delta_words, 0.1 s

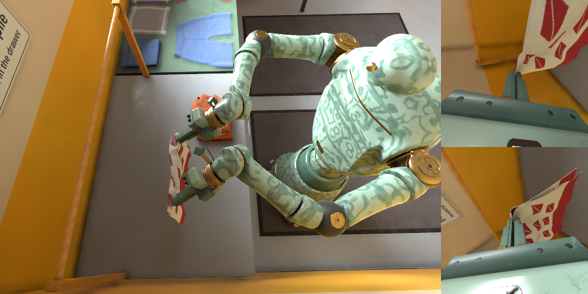R -133 714 353, -82 52 -24, 53 85 0, 3. L -130 714 155, -78 48 -41, 52 85 1, 2. Base. Camera 1896, -1 91 41, 100 1 0

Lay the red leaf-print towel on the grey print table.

R left 7 down 32 away 6 tipaway 0 close 3 L left 6 down 32 away 6 tipright 1 close 2 B500500500
